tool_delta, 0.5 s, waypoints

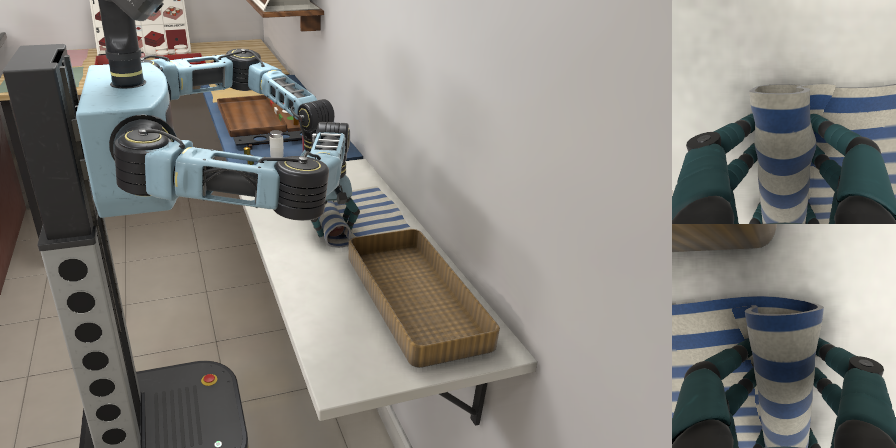R 1 707 1212, 0 100 0, -96 0 -26, 48, tips 18 -32 131, 19 32 131, -19 33 131, -19 -32 131. L -41 706 1352, 0 100 0, 96 0 27, 44, tips 18 30 131, 19 -30 131, -19 -31 132, -19 31 132. Base. Camera 730, 1 50 87, 100 -1 0

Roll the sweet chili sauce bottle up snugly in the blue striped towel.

R500563485500500500482t500524493i500465487m500465488r500535487 L500437486500500500474t500476492i500535487m500536487r500465487 B500500500
